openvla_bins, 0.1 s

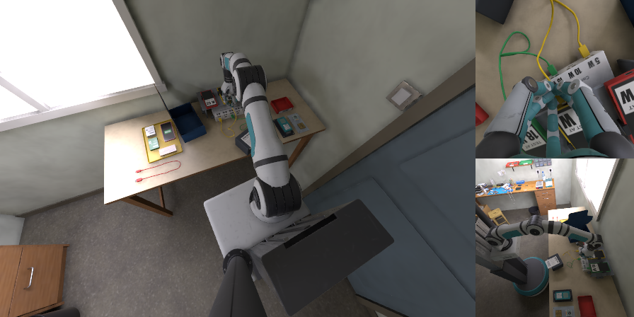R -41 -347 1011, 3 62 79, -43 -70 57, 13, tips 0 -15 145, 7 -4 142, 12 8 144, -12 8 145, -6 -4 141. Base. Camera 1692, 0 -46 -89

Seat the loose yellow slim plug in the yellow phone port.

128 128 128 128 128 128 0 128 128 128 128 128 128 128 128 128 128 128 128 128 128 128 128 128 128
